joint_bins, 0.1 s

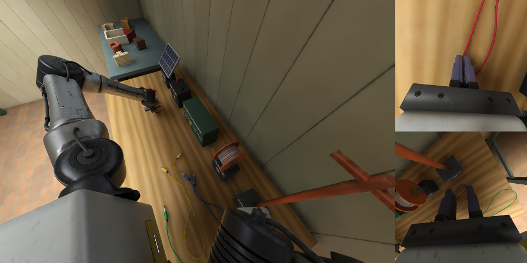R joints 121 10 -94 138 98 -94 150, 296 -30 337, 43 -21 -88, -44 -90 0, 23. L joints 70 105 -115 101 51 -49 109, 201 729 33, 1 45 -89, 100 -3 0, 2. Torso joints 504. Base. Head 63 57. Camera 192 62 679, 25 48 -84, 89 -45 0

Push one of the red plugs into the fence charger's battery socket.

128 128 128 128 127 128 128 62 129 129 126 141 121 123 137 1 129 128 128 128 128 128
